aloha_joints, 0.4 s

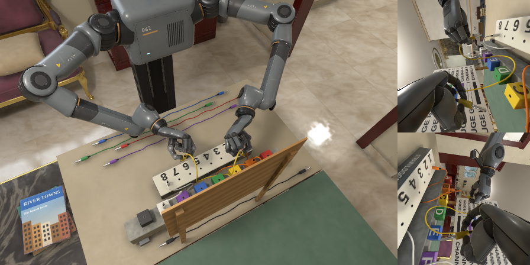R joints 74 76 -112 123 -46 -50 78, 564 -129 1039, 87 -18 -45, 35 88 33, 0, tips 12 36 106, 25 55 109, 6 45 63, -14 43 56. L joints 71 65 -87 97 -74 -12 102, 659 46 1082, 89 -11 -45, -1 96 -27, 0, tips 11 -35 107, 24 -53 109, 6 -45 63, -14 -43 56. Torso joints 722. Base. Camera 931 -297 1896, -44 26 -86, 47 88 3
[1.238, 1.136, -1.521, 1.693, -1.296, -0.203, 1.788, 0.00, 0.011, -0.035, 0.107, 0.024, -0.053, 0.109, 0.006, -0.045, 0.063, -0.014, -0.043, 0.056, 1.289, 1.332, -1.950, 2.140, -0.810, -0.877, 1.367, 0.00, 0.012, 0.036, 0.106, 0.025, 0.055, 0.109, 0.006, 0.045, 0.063, -0.014, 0.043, 0.056, 0.722, 0.000, 0.000, 0.000]

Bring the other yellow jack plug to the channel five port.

[1.157, 1.016, -1.523, 1.565, -1.407, -0.340, 1.853, 0.00, 0.022, -0.053, 0.097, 0.023, -0.035, 0.096, 0.006, -0.045, 0.063, -0.014, -0.043, 0.056, 1.175, 1.143, -1.939, 1.976, -0.876, -1.067, 1.437, 0.00, 0.022, 0.057, 0.094, 0.024, 0.034, 0.093, 0.006, 0.046, 0.062, -0.013, 0.043, 0.056, 0.723, 0.000, 0.000, 0.000]
